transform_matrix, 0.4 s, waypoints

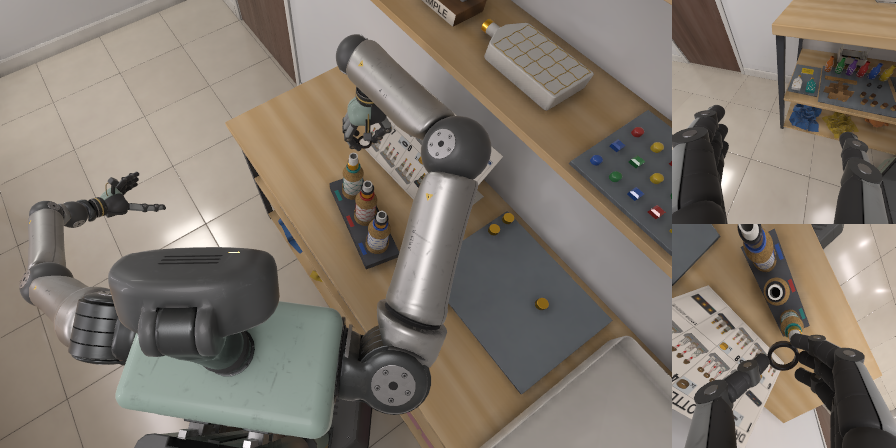R 631 -136 336, 0 2 -100, -18 98 2, 32, tips 0 -26 144, 23 16 146, 0 24 147, -23 19 145. L 565 577 17, 69 -45 -56, -58 -81 -6, 126, tips 0 76 145, 23 -74 146, 0 -73 147, -23 -74 147. Base. Camera -3 -172 1155, 42 8 -90, 14 -99 -3
right matrix: -0.984 -0.176 0.003 0.631 -0.176 0.984 0.025 -0.136 -0.007 0.024 -1.000 0.336; gripper: 0.032; thumb: 0.000 -0.026 0.144; index: 0.023 0.016 0.146; middle: 0.000 0.024 0.147; ring: -0.023 0.019 0.145
left matrix: 0.430 -0.583 0.690 0.565 -0.369 -0.811 -0.455 0.577 0.824 -0.059 -0.564 0.017; gripper: 0.126; thumb: 0.000 0.076 0.145; index: 0.023 -0.074 0.146; middle: 0.000 -0.073 0.147; ring: -0.023 -0.074 0.147
base: 0.000 0.000 0.000

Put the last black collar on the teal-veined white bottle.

right matrix: -0.984 -0.176 0.010 0.650 -0.176 0.984 0.026 -0.116 -0.015 0.024 -1.000 0.306; gripper: 0.018; thumb: 0.000 -0.022 0.143; middle: 0.000 0.016 0.145
left matrix: 0.430 -0.583 0.689 0.565 -0.369 -0.810 -0.455 0.577 0.824 -0.059 -0.564 0.017; thumb: 0.000 0.075 0.145; index: 0.023 -0.074 0.147
